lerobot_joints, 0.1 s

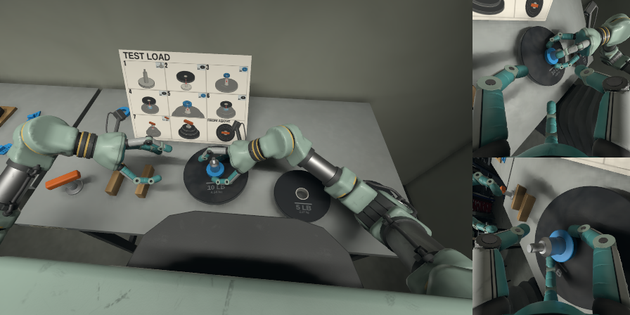R joints 38 19 -56 102 -129 71 -52, 426 105 73, 0 80 -60, 0 -60 -80, 68, tips 0 -47 146, 35 20 148, -34 19 148. L joints 3 52 1 118 -107 88 -76, 390 239 150, 21 -79 -57, 15 -56 82, 84, tips 0 50 147, 43 -24 146, -43 -25 147. Torso joints 422. Base. Head 5 56. Camera 96 8 625, 55 4 -83, 8 -100 0
{"right_j1.pos": 38.3, "right_j2.pos": 19.2, "right_j3.pos": -56.3, "right_j4.pos": 101.9, "right_j5.pos": -129.2, "right_j6.pos": 70.6, "right_j7.pos": -52.5, "right_grip.pos": 48, "right_thumb_x.pos": 0.0, "right_thumb_y.pos": -46.7, "right_thumb_z.pos": 146.4, "right_index_x.pos": 34.5, "right_index_y.pos": 19.5, "right_index_z.pos": 148.1, "right_middle_x.pos": -34.2, "right_middle_y.pos": 18.8, "right_middle_z.pos": 147.7, "left_j1.pos": 3.1, "left_j2.pos": 52.2, "left_j3.pos": 0.9, "left_j4.pos": 118.5, "left_j5.pos": -106.6, "left_j6.pos": 88.3, "left_j7.pos": -76.2, "left_grip.pos": 59, "left_thumb_x.pos": 0.0, "left_thumb_y.pos": 50.3, "left_thumb_z.pos": 146.8, "left_index_x.pos": 42.8, "left_index_y.pos": -24.3, "left_index_z.pos": 146.4, "left_middle_x.pos": -43.2, "left_middle_y.pos": -25.0, "left_middle_z.pos": 146.6, "t1.pos": 422.3, "forward.pos": 0.0, "left.pos": 0.0, "turn_left.pos": 0.0, "pan.pos": 4.6, "tilt.pos": 56.0}

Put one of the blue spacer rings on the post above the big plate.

{"right_j1.pos": 37.9, "right_j2.pos": 19.1, "right_j3.pos": -56.5, "right_j4.pos": 101.2, "right_j5.pos": -129.1, "right_j6.pos": 70.0, "right_j7.pos": -53.1, "right_grip.pos": 37, "right_thumb_x.pos": 0.0, "right_thumb_y.pos": -46.9, "right_thumb_z.pos": 146.3, "right_index_x.pos": 30.7, "right_index_y.pos": 18.2, "right_index_z.pos": 147.2, "right_middle_x.pos": -30.9, "right_middle_y.pos": 18.1, "right_middle_z.pos": 147.3, "left_j1.pos": 3.2, "left_j2.pos": 52.2, "left_j3.pos": 0.9, "left_j4.pos": 118.4, "left_j5.pos": -106.7, "left_j6.pos": 88.3, "left_j7.pos": -76.1, "left_grip.pos": 59, "left_thumb_x.pos": 0.0, "left_thumb_y.pos": 50.2, "left_thumb_z.pos": 146.5, "left_index_x.pos": 43.0, "left_index_y.pos": -24.6, "left_index_z.pos": 146.4, "left_middle_x.pos": -43.3, "left_middle_y.pos": -24.8, "left_middle_z.pos": 146.6, "t1.pos": 422.3, "forward.pos": 0.0, "left.pos": 0.0, "turn_left.pos": 0.0, "pan.pos": 4.6, "tilt.pos": 55.9}
